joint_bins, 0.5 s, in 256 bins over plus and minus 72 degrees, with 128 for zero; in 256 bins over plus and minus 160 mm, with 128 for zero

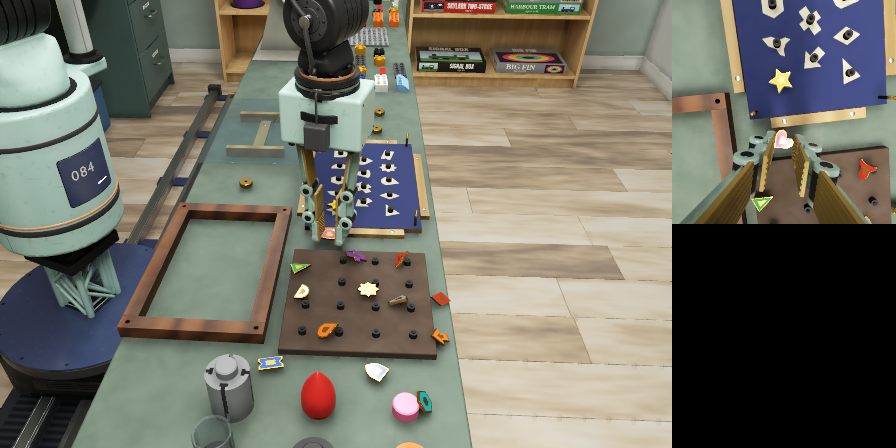R joints 6 40 108 -1 31 77, 766 -81 39, 1 -1 -100, 99 13 1, 26. Torso joints 16. Base. Camera 1082 -745 589, -33 73 -60, 91 42 0

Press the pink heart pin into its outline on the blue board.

128 125 127 128 132 128 0 128 128 128 128
